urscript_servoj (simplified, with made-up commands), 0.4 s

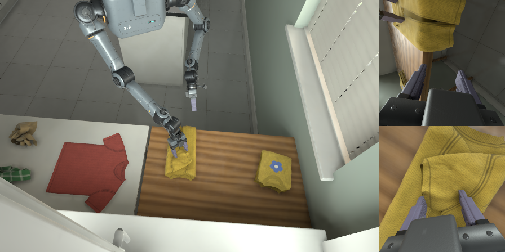R joints 38 -10 -28 38 -5 -55 23, 648 -12 801, 36 7 -93, 20 -98 0, 66. L joints -17 37 -36 107 13 -28 -70, 405 194 813, 74 -21 -64, -56 31 -76, 61. Torso joints 518. Base. Camera 1219 -297 2093, -46 27 -84, 43 90 5
right: servoj([0.6560, -0.1669, -0.4922, 0.6649, -0.0910, -0.9552, 0.4053])
right: rq_move(77)
left: servoj([-0.2911, 0.6509, -0.6269, 1.8704, 0.2218, -0.4816, -1.2259])
left: rq_move(90)
set_torso([0.518])
set_base([0.000, 0.000, 0.0000])

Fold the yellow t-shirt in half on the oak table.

right: servoj([0.6487, -0.1661, -0.4934, 0.6677, -0.0892, -0.9514, 0.4065])
right: rq_move(76)
left: servoj([-0.2982, 0.6556, -0.6263, 1.8747, 0.2243, -0.4815, -1.2256])
set_base([0.065, -0.036, -0.0001])
